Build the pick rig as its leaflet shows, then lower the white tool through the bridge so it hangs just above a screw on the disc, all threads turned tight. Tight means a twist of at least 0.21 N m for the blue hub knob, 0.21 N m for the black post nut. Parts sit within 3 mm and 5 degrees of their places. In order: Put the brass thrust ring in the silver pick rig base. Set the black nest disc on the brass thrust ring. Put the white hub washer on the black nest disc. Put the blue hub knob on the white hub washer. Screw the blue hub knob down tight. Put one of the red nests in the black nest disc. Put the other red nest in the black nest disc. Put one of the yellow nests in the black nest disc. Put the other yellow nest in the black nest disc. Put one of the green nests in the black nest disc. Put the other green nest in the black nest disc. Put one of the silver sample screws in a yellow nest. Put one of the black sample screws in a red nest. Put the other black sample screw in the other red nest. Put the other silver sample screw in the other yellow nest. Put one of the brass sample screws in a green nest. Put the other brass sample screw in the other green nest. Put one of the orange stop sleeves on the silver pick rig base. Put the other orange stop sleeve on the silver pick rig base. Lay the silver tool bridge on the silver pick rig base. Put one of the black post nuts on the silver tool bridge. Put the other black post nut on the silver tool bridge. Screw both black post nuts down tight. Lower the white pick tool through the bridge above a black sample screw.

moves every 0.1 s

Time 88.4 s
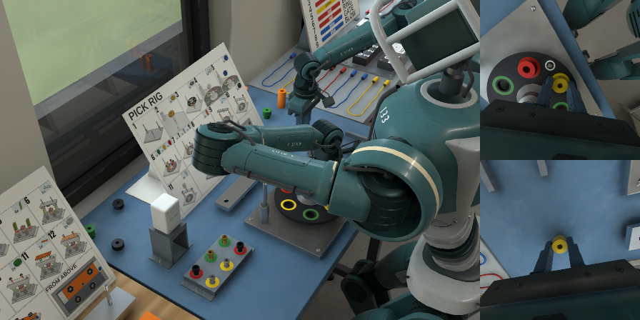C539 R540745578500600500445500416026e608663593 L552740494517598503519499402027e483662451

hold
hold
hold
L500500500500500500513
hold
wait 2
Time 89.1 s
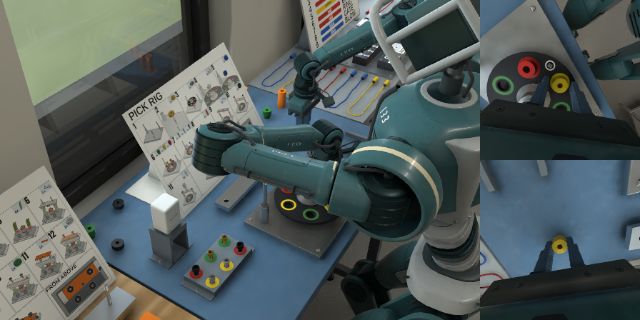C539 R540745578500600500445500416026e608663593 L552740494517598503519499402040e483662451

R500496500 L500496500
R499491499 L500488500
R497485494500499500500 L499477501
R494482487500497500500 L497467500
R490483478500496500500 L488464498500500500503
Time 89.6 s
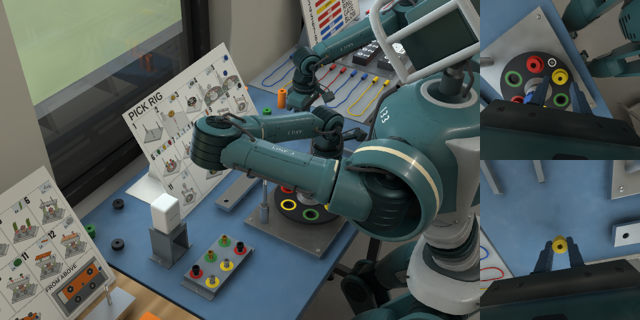C539 R538739574500600500447500415026e608661593 L551728494517599503519499402040e483657449

R486487469500494500500 L473467497
R484492463500493499500 L461473495
R484493460500492500500e471493491 L453475494
R486493459500492500500 L451476494
R487493459500493500500 L450476495
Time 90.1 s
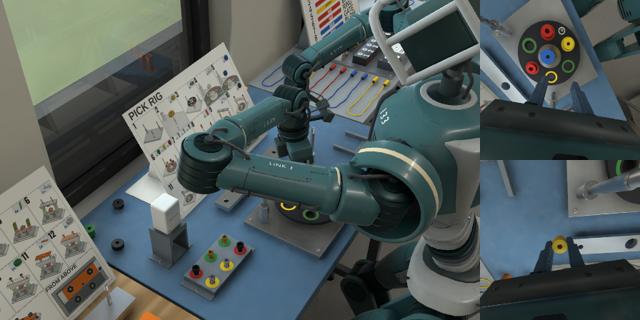C539 R530734554500600501459501409026e594658589 L528714492517598503519500402043e479651428

R488493459499493500500 L450478495
R490494459499492500500 L450482494
R491493458500492500500 L448487494e502499477
R492493458500493500500 L446493494e502500483
R493493458500493500500 L445498493499501502500
